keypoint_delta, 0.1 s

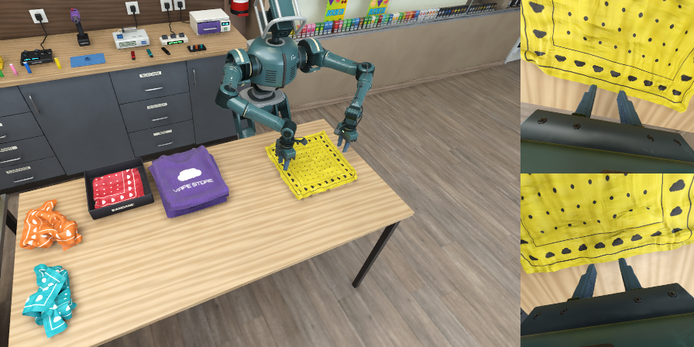R 169 1038 1076, -1 100 0, 42 1 -91, 41. L 481 1038 1221, 0 100 -1, -42 1 91, 38. Base. Camera 1102, 4 72 70, 100 -6 0

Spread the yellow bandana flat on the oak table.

R501520501501499500500499499 L501520501502499500500499499 B500500500
